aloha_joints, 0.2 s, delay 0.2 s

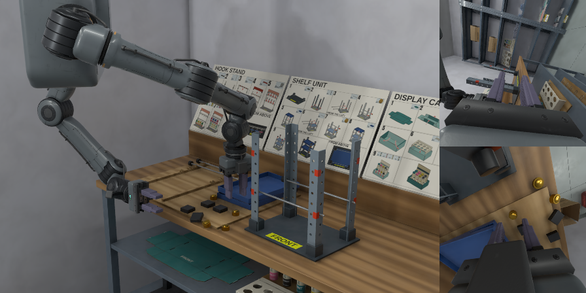R joints 67 -2 -102 56 -68 -13 -144, 480 25 84, 0 0 -100, -93 -37 0, 40. L joints -30 10 -19 82 -40 34 68, 232 -15 77, 60 -80 4, -2 -6 -100, 34. Torso joints 634. Base. Camera 254 -1700 754, 10 95 -28, 99 -10 -1
[-0.520, 0.167, -0.331, 1.425, -0.696, 0.592, 1.179, 0.36, 1.173, -0.039, -1.784, 0.971, -1.182, -0.220, -2.516, 0.42, 0.634, 0.000, 0.000, 0.000]

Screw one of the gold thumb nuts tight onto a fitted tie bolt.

[-0.519, 0.167, -0.331, 1.425, -0.696, 0.592, 1.179, 0.36, 1.138, -0.071, -1.814, 0.886, -1.134, -0.206, -2.560, 0.42, 0.634, 0.000, 0.000, 0.000]
